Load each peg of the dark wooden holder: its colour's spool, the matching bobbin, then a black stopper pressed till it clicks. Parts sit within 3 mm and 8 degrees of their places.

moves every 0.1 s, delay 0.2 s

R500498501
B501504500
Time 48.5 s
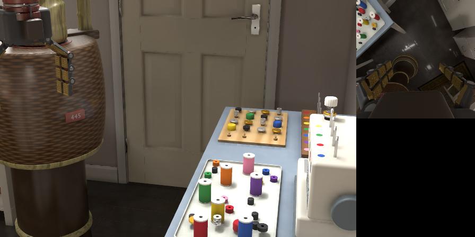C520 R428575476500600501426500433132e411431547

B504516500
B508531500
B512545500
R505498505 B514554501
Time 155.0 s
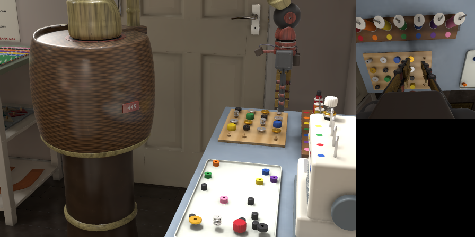C520 R578625616500600500477500403032e521466617

R458506458
R457506458
R458506457
R458506457
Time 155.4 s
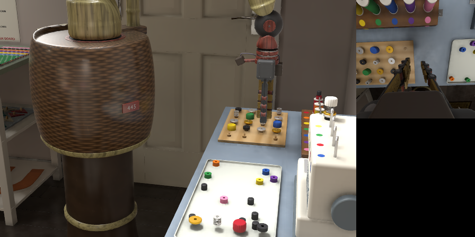C520 R561628599500600500477500403032e516464605

R458506458
R458506458
R458507458
R460509460
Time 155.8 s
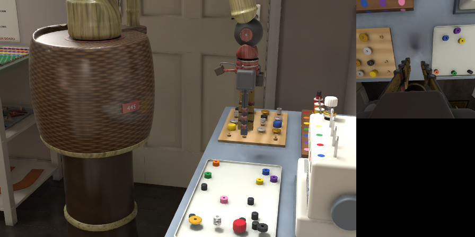C520 R544631582500600501477500403032e510463592

R466513466
R473517474
R485518485
R494516494
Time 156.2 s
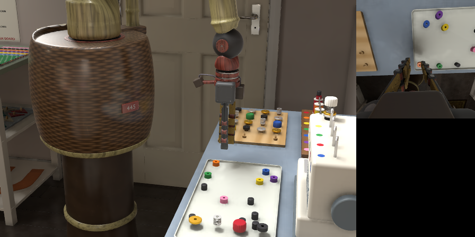C520 R530637568500600501477501403032e506466580

R499509499
hold
hold
hold
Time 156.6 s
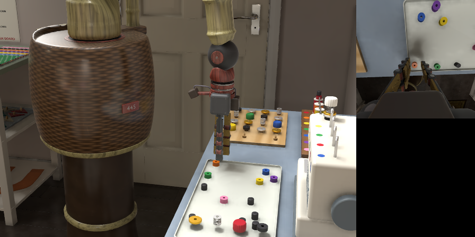C520 R529641566499600500477500403032e507470578

R492500494
R486503490
R486507491500501500500
R493509495
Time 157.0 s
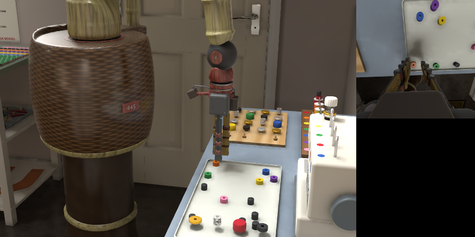C520 R526642564499600500477500403032e506471576

R498506499
hold
hold
hold
